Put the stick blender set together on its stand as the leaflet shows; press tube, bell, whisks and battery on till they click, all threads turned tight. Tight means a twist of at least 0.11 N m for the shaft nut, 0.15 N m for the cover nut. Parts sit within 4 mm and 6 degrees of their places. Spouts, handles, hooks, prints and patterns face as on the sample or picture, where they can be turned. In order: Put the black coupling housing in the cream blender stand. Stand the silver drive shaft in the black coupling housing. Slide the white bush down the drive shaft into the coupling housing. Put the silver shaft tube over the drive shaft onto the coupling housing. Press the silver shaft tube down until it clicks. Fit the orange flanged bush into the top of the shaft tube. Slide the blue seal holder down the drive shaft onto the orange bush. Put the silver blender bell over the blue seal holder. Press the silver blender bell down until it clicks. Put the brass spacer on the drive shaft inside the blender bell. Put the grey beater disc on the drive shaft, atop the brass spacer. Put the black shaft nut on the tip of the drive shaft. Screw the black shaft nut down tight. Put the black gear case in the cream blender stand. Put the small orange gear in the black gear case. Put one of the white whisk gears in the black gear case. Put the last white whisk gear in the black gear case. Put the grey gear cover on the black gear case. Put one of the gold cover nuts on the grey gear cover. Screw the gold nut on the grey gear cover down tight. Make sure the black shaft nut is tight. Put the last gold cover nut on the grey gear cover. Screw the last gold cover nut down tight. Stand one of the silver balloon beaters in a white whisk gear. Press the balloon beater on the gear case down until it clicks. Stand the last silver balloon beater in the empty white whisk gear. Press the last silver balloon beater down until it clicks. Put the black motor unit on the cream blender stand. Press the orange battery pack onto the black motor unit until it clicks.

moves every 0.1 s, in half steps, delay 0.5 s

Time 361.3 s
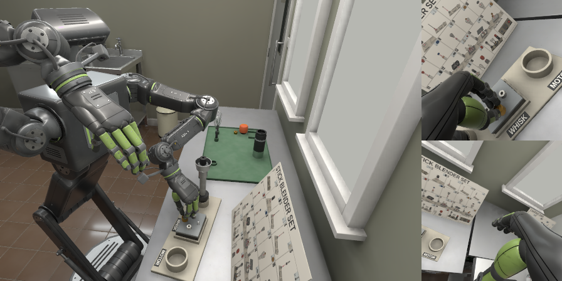C531 R455570352499600500592501460096t515488623i521606624m504606625r487607622l472604602e358524344 L480660400498600499407499537004t515463625i523444625m506443626r490460566l479461560e495599473

L500512503500560500500
L497510503501588501500m500498502
L499510504501598501500t499500500m500496502
L500510506500602500500e523462582
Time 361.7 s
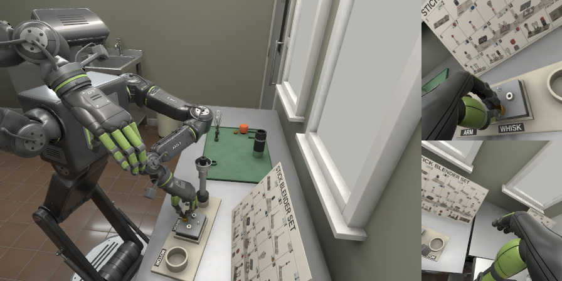C531 R455570352499600500592501460096t515488623i521606624m504606625r487607622l472604602e358524344 L480660399499600500400499493003t515463625i523444625m507444625r490460566l479461560e492604466

L500510506500602500500i501500500m500495503
L500510506500596500500m500494504
L501508504500572500500t498501500m500493504
L501506504500544500500
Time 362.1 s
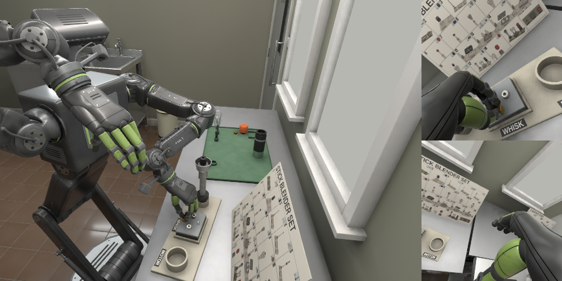C531 R455569352499600500592501460096t515488623i521606624m504606625r487607622l472604602e358524344 L480661399499600500409499540001t516462624i523444625m506447623r490460566l479461560e496599478

L503498503500508500500m501492504
L503490503500476500500t498501500i499500500m501491504e500502494
L500492503500442500500e497516472
L497494503500416500500t501500500e493530448
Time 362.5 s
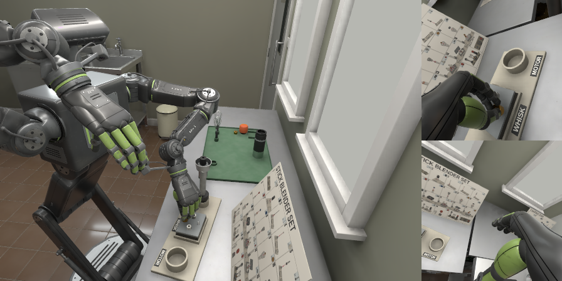C531 R455569352499600500592501460096t515488623i521606624m504606625r487607622l472604602e358524344 L479661400498600500457499590001t516462624i524444625m506447624r490460566l479461560e499591491

L497496500499406499500m500503499
L496496499499404499500m500505498e480538418
L497496500499402499500e474522410
L499498501501406499500
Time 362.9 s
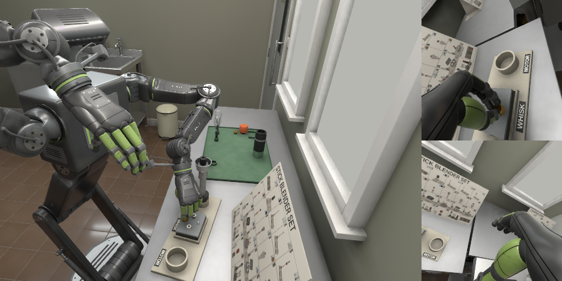C531 R455570352499600500592501460096t515488623i521606624m504606625r487607622l472604602e358524344 L480660400498600501454499589005t514463624i524444625m506440627r490460566l479461560e499591489

L499496501501428499500
L497500503501456499500
L499508504500492500500
L499516504500526500500
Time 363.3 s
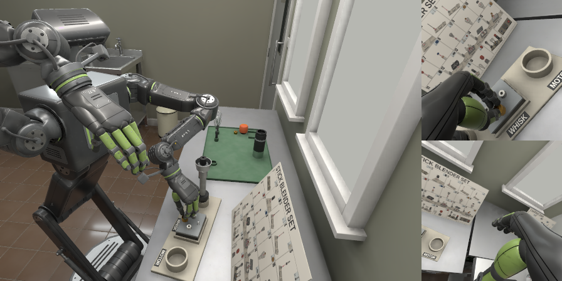C531 R455570352499600500592501460096t515488623i521606624m504606625r487607622l472604602e357524344 L480660400498600499407498538004t515463624i523444625m507442626r490460566l479461560e495598473

L501512504500560500500
L499510504501586501500
L499510504501598501500t499500500m500497502e527466578
L499510504500600500500e523462579
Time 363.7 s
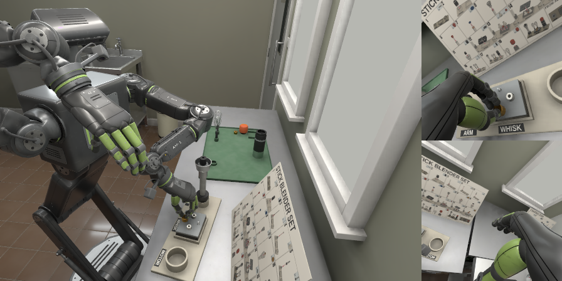C531 R455570352499600500592501460096t515488623i521606624m504606625r487607622l472604602e358524344 L480660399499600500400499493004t515462624i523444625m507443626r490460566l479461560e492603465

L499510504500602500500t498500500m500496503
L500508506500598500500i501500500m500495503
L500508506500574500500m500494503
L501506504500544500500m501494504
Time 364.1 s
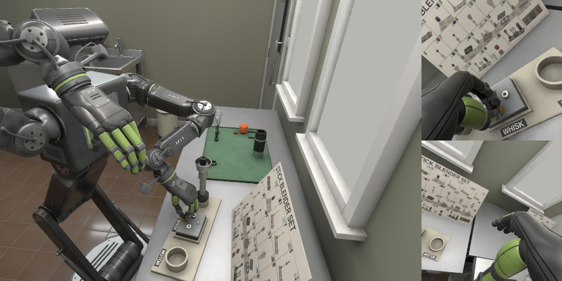C531 R455569352499600500592501460096t515488623i521606624m504606625r487607622l472604602e358524344 L480661399499600500408499540002t516462624i523444625m506447624r490460566l479461560e497597478

L501498504500512500500t498500500m501493504
L501488504500490500500e500492497
L500488503500488500500i499500500m501493503
Lt501500500m500498500
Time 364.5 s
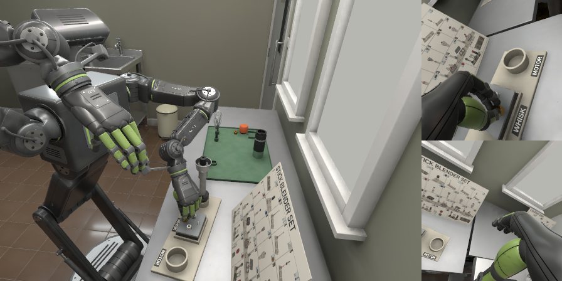C531 R455570352499600500592501460096t515488623i521606624m504606625r487607622l472604602e358524344 L479661400498600500457499590002t516462624i524444625m506447624r490460566l479461560e499589490

Lm500503498
hold
L499498501499498499500m500503499
L499500501497484500500
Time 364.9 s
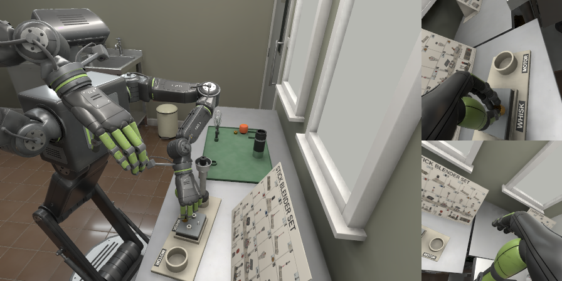C531 R455570352499600500592501460096t515488623i521606624m504606625r487607622l472604602e358525344 L480660400499600501462499593005t514462624i524444625m507441627r490460566l479461560e499587491

L497500503499466501500
L497500503500436500500e496524462
L499498501500408500500
L499496499500396500500
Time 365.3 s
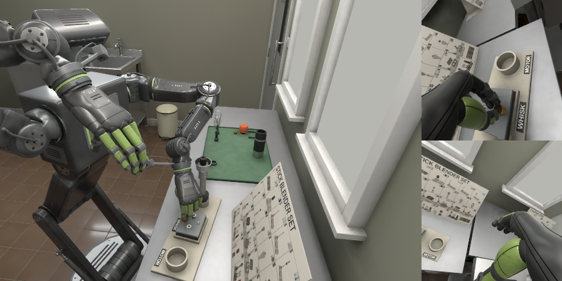C531 R455570352499600500592501460096t515488623i521606624m504606625r487607622l472604602e357525344 L480660400499600500461499592004t515462624i523444625m507443626r490460566l479461560e499587490

L499500501500392500500e474540410
L499498501501392499500
L499498501501396499500e467516414
L497498503500422500500e474490432
